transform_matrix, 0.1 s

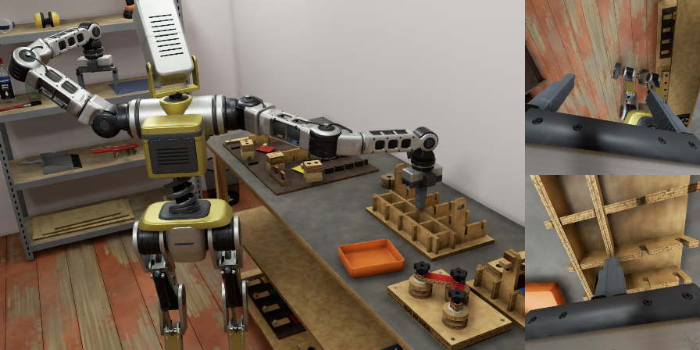R -127 -725 933, 0 0 -100, 37 -93 0, 0. L 318 316 1221, 0 0 -100, 0 -100 0, 110. Base. Camera -1603 -287 1713, 91 2 -41, 0 -100 -6
right matrix: 0.927 0.375 -0.003 -0.127 0.375 -0.927 -0.001 -0.725 -0.003 0.000 -1.000 0.933; gripper: 0.000
left matrix: 1.000 0.001 0.001 0.318 0.001 -1.000 0.000 0.316 0.001 0.000 -1.000 1.221; gripper: 0.110
base: 0.000 0.000 0.000

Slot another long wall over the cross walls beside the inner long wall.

right matrix: 0.927 0.376 -0.003 -0.127 0.376 -0.927 -0.001 -0.725 -0.003 0.000 -1.000 0.935; gripper: 0.025
left matrix: 1.000 0.002 0.001 0.318 0.002 -1.000 0.000 0.316 0.001 0.000 -1.000 1.220
